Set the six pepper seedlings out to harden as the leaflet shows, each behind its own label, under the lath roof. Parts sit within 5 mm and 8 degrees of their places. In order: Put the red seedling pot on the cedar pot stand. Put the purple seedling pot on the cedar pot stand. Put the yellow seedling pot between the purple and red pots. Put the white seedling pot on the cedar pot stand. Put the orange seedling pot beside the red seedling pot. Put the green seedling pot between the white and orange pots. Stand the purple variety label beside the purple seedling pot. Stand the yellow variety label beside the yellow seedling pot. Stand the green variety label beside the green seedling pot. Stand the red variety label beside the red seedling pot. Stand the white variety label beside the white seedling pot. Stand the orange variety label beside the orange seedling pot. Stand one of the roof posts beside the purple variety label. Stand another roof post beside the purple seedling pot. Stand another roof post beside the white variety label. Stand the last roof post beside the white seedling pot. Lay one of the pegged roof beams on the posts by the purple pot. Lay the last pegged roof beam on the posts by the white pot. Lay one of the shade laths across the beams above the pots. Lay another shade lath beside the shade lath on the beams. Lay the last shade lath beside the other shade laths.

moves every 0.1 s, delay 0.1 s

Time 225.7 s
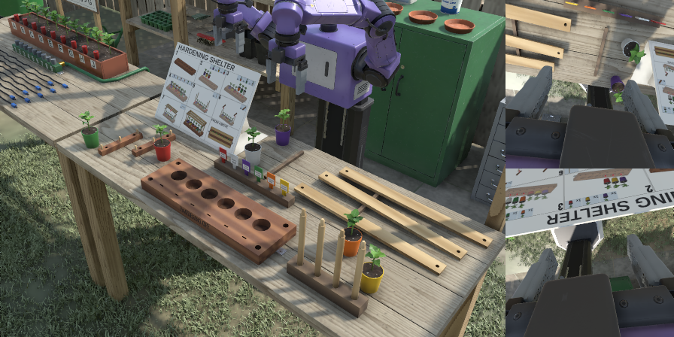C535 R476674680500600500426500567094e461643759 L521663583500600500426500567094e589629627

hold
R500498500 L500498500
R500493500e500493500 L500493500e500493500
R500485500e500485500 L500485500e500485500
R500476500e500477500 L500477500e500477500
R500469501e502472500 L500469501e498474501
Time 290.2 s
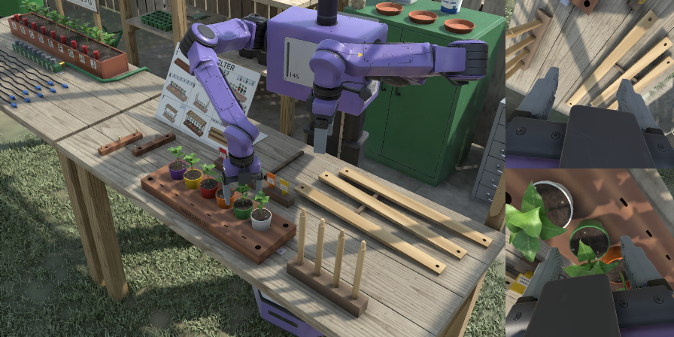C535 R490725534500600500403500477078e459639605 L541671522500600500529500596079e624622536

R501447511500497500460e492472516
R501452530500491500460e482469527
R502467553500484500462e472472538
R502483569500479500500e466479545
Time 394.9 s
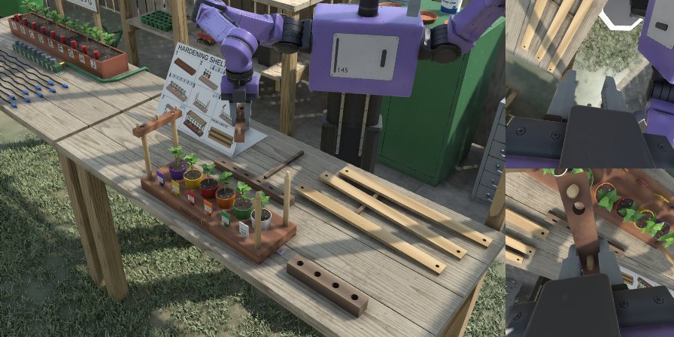C535 R491674550500600501400500501025e464625631 L603610584500600500531500595036e674594605

B500500511
R498500501 L498500500
hold
hold
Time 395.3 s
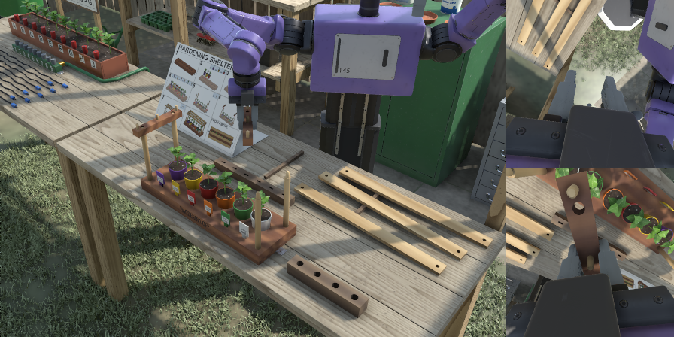C535 R494674547500600500400500498025e466625626 L605610585500600500528500596036e676594608

hold
hold
hold
R504501492500504500500
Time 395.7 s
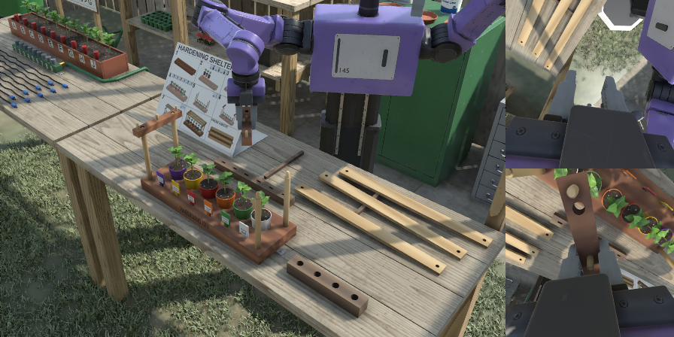C535 R494674547500600500400500498025e465626626 L605611585500600500528500596036e676594608

R508504482500508500500
R516507466500516500500
R522510453500524500500
R527512443500531500500e541494450
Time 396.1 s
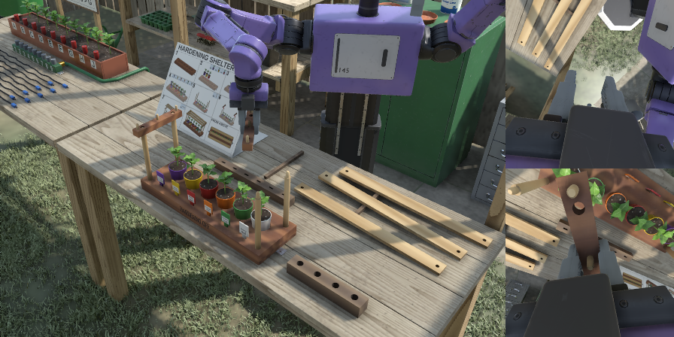C535 R496676541500600501400500509025e468624622 L604610585500600500528500596036e676594608

R529513438499536501500e548499446
R528515441499535501500
R525516447498532501500
R520519457499526500500
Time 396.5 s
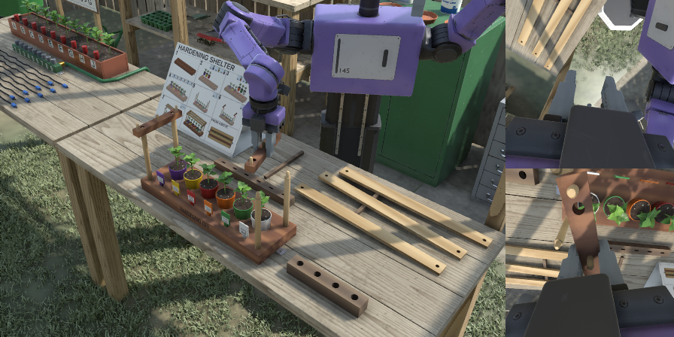C535 R506680522500600502411499546025e483623605 L605611585500600500528500596036e676594608

R516521466498521500500
R510521478499514500500
R505519488499509500500
R501513495
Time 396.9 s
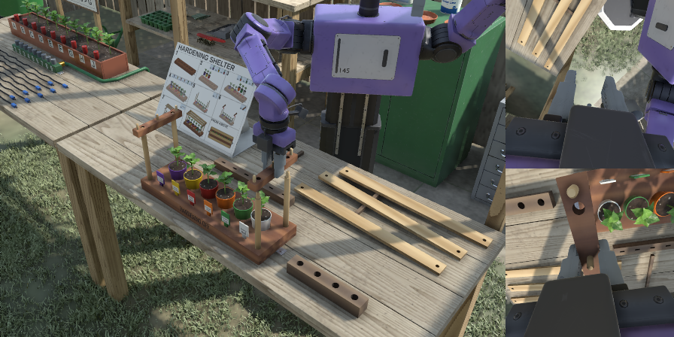C535 R511687511500600501424499565025e496627594 L605611585500600500528500596036e676594608

hold
hold
hold
hold
hold
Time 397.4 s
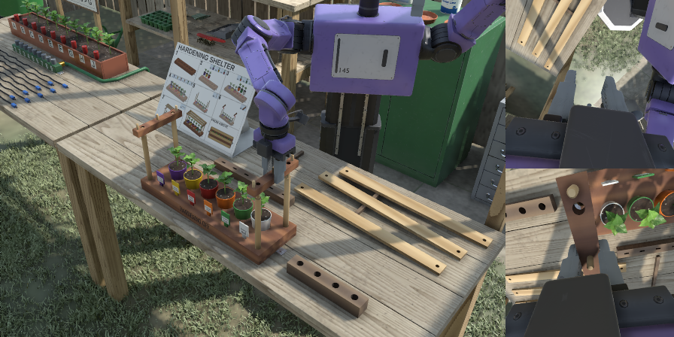C535 R511689510500600500425500566025e497629593 L605610585500600500528500596036e676594608

R500500501
R499502501
R499504501
R499505501
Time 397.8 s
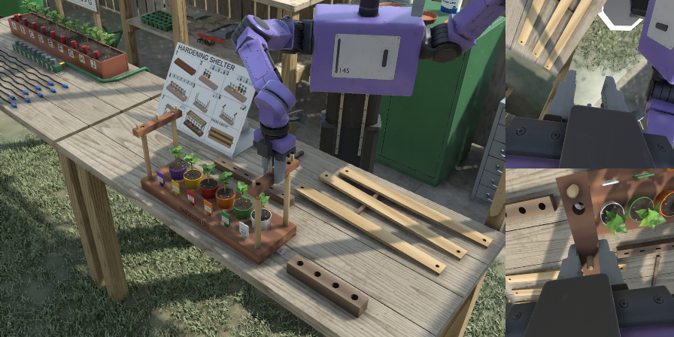C535 R511689511500600500425500566025e497629593 L605611585500600500528500596036e676594608

R500506501
R500506500
R500507500
R500507500
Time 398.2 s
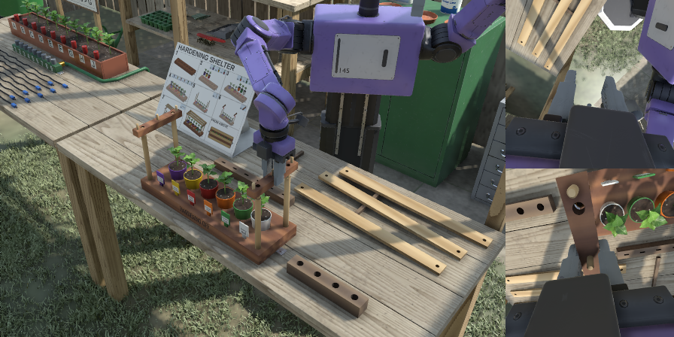C535 R511691511500600500425500566025e496629593 L605611585500600500528500596036e676594608

R500507500
R500506500
R500506500
R500506500
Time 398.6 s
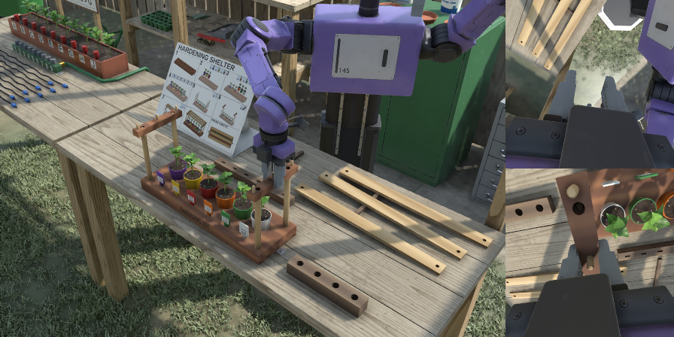C535 R511694511500600500425500566025e496630593 L605610585500600500528500596036e676594608

R500505501
hold
hold
hold
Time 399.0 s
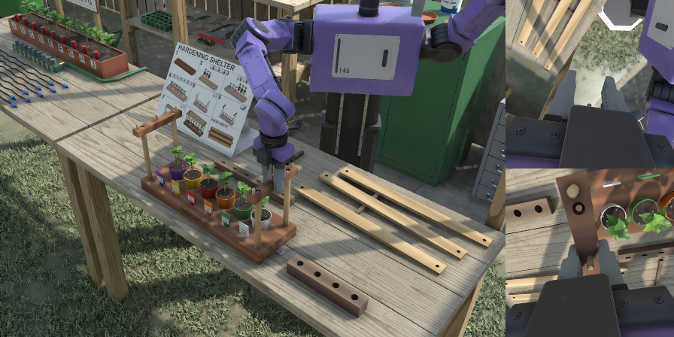C535 R511695511500600500425500566025e496630593 L605611585500600500528500596036e676594608

R500500500500501500521
hold
hold
hold
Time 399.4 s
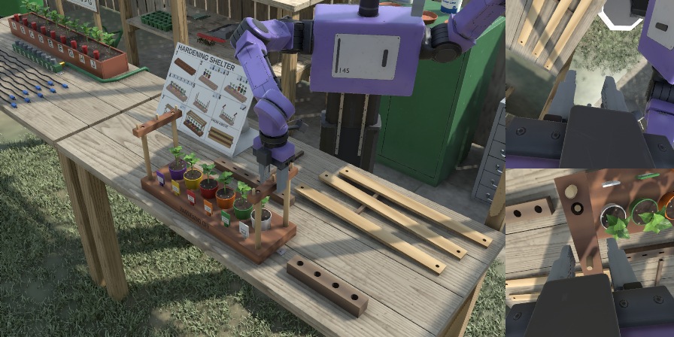C535 R511695511500600500426500567046e496630593 L605610585500600500528500596036e676594608

R500498500
R500490500e499500501
R500480500500499500500
R501471500500498500500
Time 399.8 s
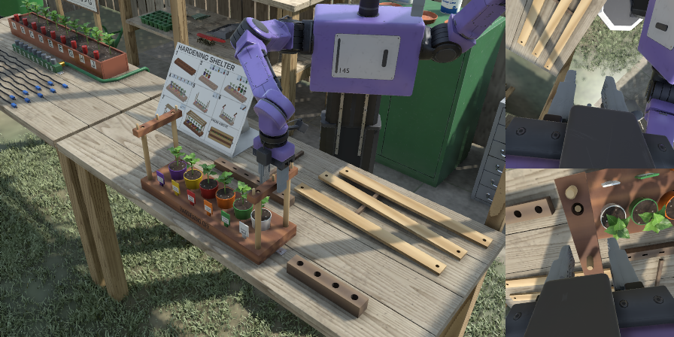C535 R511695511500600500426500567046e496630593 L605611585500600500528500596036e676594608

R504467501500496500512
R518470505500488500500
R536476509501479500500
R553487514501468500500e507490501
